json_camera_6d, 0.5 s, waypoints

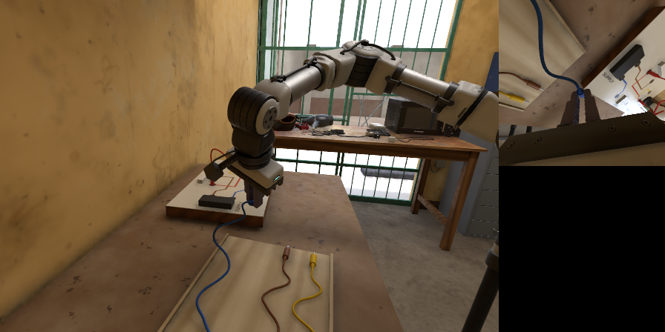R 11 73 584, 3 72 69, -72 -47 52, 11. Base. Camera 360, 3 -95 -31
{"arm": {"position": [0.011, 0.073, 0.584], "rotation": [-0.697, 0.510, -0.504, -0.716, -0.470, 0.515], "gripper": 0.011}, "base": [0.000, 0.000, 0.000]}

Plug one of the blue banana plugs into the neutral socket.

{"arm": {"position": [-0.010, 0.010, 0.647], "rotation": [-0.900, -0.040, -0.433, -0.340, -0.557, 0.758], "gripper": 0.000}, "base": [0.000, 0.000, 0.000]}
